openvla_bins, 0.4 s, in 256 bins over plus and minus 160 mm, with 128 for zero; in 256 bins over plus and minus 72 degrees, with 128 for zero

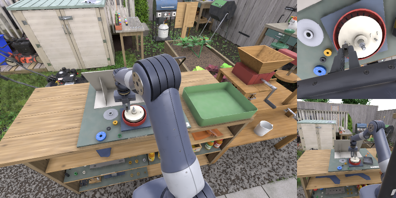R -127 50 767, -1 72 70, 99 -9 10, 12. Base. Camera 690, 0 -72 -70

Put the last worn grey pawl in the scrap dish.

153 75 93 128 131 131 0 128 128 128
